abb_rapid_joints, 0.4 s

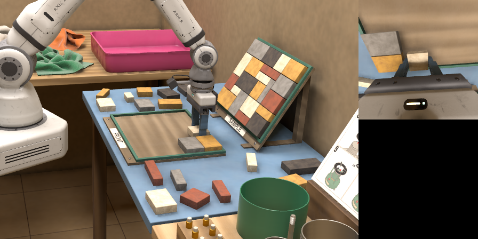R joints 36 35 109 0 36 -12, 474 -298 30, 0 0 -100, 41 91 0, 50. Torso joints 423. Camera -619 -1353 661, 64 67 -37, 73 -68 5
MoveAbsJ [35.8,35.0,108.8,0.1,36.2,-11.8], vmax, fine, tool0;
g_MoveTo 50.1;
Set_torso [422.9];

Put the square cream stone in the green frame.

MoveAbsJ [35.6,35.5,108.8,-0.3,35.4,-11.3], vmax, fine, tool0;
g_MoveTo 65.1;
